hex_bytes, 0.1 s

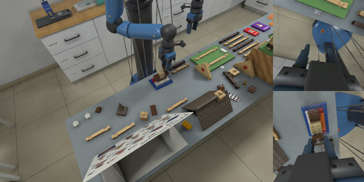R 108 633 637, 0 100 0, -46 0 89, 30. L 316 599 936, 0 100 0, -79 0 -61, 50. Base. Camera 750, -9 80 59, 99 11 0

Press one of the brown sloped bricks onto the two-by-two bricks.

80280285B800800800FF380080080080080080078F800800800
